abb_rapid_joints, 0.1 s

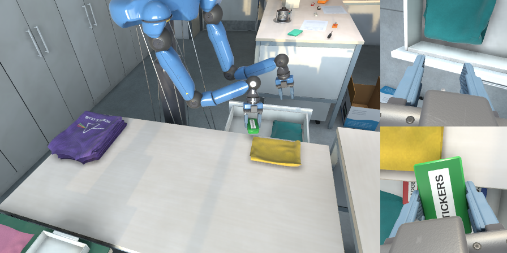R joints -33 16 97 -24 -111 79, 500 -41 858, 22 -31 -93, -82 -58 0, 57. L joints 9 13 107 2 -103 -82, 552 284 878, 29 2 -96, -92 -28 -28, 50. Torso joints 646. Base. Camera 940 -1015 1713, -52 58 -63, 78 62 -8
T_ROB_R: MoveAbsJ [-33.1,16.3,97.3,-23.7,-110.9,78.9], vmax, fine, tool0;
T_ROB_R: g_MoveTo 56.7;
T_ROB_L: MoveAbsJ [8.9,13.2,106.8,1.5,-103.4,-81.8], vmax, fine, tool0;
T_ROB_L: g_MoveTo 50.3;
Set_torso [645.6];
Set_base [0.0,0.0,0.0];

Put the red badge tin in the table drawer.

T_ROB_R: MoveAbsJ [-37.0,19.0,91.8,-23.7,-111.8,88.7], vmax, fine, tool0;
T_ROB_R: g_MoveTo 50.9;
T_ROB_L: MoveAbsJ [9.1,11.9,108.7,-1.5,-101.5,-83.6], vmax, fine, tool0;
